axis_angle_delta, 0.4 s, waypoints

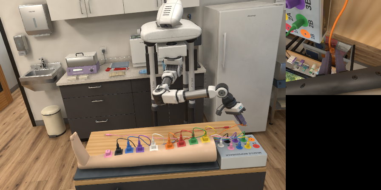R 759 315 982, 17 50 -85, -85 -37 -38, 11. Base. Camera 1872 -174 1712, -91 -4 -42, 0 100 -9

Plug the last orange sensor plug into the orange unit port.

position: 2.3 -0.1 2.7; rotation: -0.53 -0.61 0.59 31.4; gripper: 0.0
